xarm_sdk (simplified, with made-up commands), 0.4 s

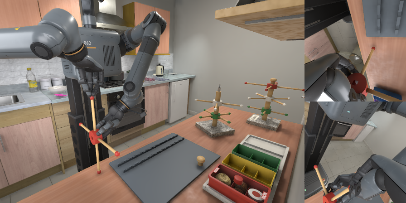R 361 -197 342, 0 1 -100, -41 91 0, 0, tips 17 41 123, 24 52 125, 6 47 123, -13 41 64. L 365 -192 168, 16 -96 -24, 68 -7 73, 46, tips 17 -15 124, 26 -77 125, 6 -77 124, -14 -43 56. Base. Camera 872 -457 474, -62 72 -30, 76 65 0
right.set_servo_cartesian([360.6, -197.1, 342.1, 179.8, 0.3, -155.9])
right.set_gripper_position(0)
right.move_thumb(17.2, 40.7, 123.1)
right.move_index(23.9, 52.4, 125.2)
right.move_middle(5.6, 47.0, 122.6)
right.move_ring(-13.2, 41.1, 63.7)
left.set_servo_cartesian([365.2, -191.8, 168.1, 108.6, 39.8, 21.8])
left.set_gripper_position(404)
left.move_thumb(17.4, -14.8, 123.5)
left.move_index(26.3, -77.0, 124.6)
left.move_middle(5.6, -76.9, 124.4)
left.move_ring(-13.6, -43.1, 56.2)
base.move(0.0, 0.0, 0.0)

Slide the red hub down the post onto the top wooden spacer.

right.set_servo_cartesian([362.7, -200.1, 322.4, 180.0, -0.1, -156.0])
right.move_thumb(17.8, 46.2, 122.1)
right.move_index(23.8, 46.5, 123.2)
right.move_middle(5.6, 46.6, 122.8)
right.move_ring(-13.3, 41.1, 63.8)
left.set_servo_cartesian([365.9, -192.9, 164.6, 108.6, 39.8, 21.8])
left.set_gripper_position(272)
left.move_thumb(21.0, -55.8, 110.5)
left.move_index(26.3, -55.8, 119.5)
left.move_middle(4.6, -55.4, 116.7)
left.move_ring(-13.5, -43.2, 56.2)
